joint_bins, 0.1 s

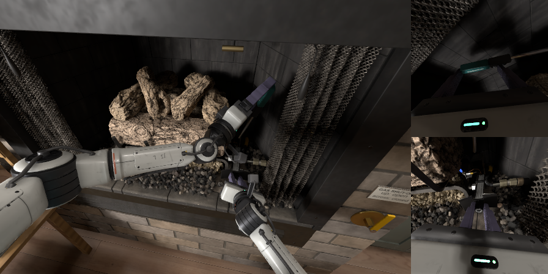R joints 15 4 -36 82 -28 -42 -112, 617 -63 580, 87 8 -49, -9 -95 -31, 26. L joints 68 15 -89 75 -63 -34 15, 684 -106 903, 77 -60 23, 45 24 -86, 105. Torso joints 189. Base. Head 6 40. Camera 153 8 1168, 76 7 -64, 10 -100 0

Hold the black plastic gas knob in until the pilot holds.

128 128 128 128 128 128 128 1 128 132 128 136 133 126 121 205 128 128 128 128 128 128
